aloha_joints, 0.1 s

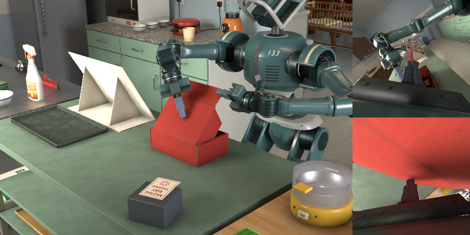R joints 98 16 -86 66 -72 79 1, 563 1 156, 4 40 -91, -76 60 24, 0. L joints 77 58 -78 101 -9 48 45, 461 89 230, 0 -100 0, -66 0 -75, 2. Torso joints 341. Base. Camera 1692 1220 777, -63 -69 -36, -73 68 -3
[1.342, 1.020, -1.355, 1.767, -0.152, 0.842, 0.780, 0.02, 1.704, 0.286, -1.493, 1.149, -1.264, 1.383, 0.012, 0.00, 0.341, 0.000, 0.000, 0.000]

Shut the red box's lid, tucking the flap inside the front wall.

[1.251, 1.037, -1.291, 1.805, -0.197, 0.831, 0.526, 0.00, 1.704, 0.285, -1.493, 1.148, -1.264, 1.383, 0.012, 0.00, 0.341, 0.000, 0.000, 0.000]
